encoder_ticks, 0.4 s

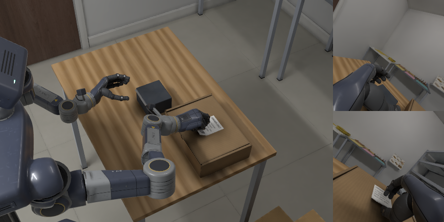R joints 9 84 -110 75 12 -62 104, 672 6 106, 54 1 -84, 84 0 54, 23, tips 15 26 124, 23 64 125, 6 65 125, -10 42 59, -22 40 53. L joints 89 56 -132 129 -52 -70 166, 467 235 182, 91 -35 -21, -39 -89 -23, 70, tips 15 -4 125, 21 -89 126, 4 -89 126, -13 -89 122, -28 -91 108. Torso joints 553. Base. Camera 98 -898 1380, 29 60 -75, 90 -43 0
2153,3003,793,2901,2183,1343,3232,23,15,26,124,23,64,125,6,65,125,-10,42,59,-22,40,53,3060,2680,543,3512,1454,1247,3937,70,15,-4,125,21,-89,126,4,-89,126,-13,-89,122,-28,-91,108,553,0,0,2048

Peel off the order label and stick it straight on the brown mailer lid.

2137,3047,852,2807,2485,1415,3001,39,15,14,124,23,69,125,6,69,125,-10,42,64,-21,39,58,3059,2681,544,3512,1455,1247,3937,70,15,-5,125,21,-89,126,4,-89,126,-13,-89,122,-28,-91,108,553,0,0,2048
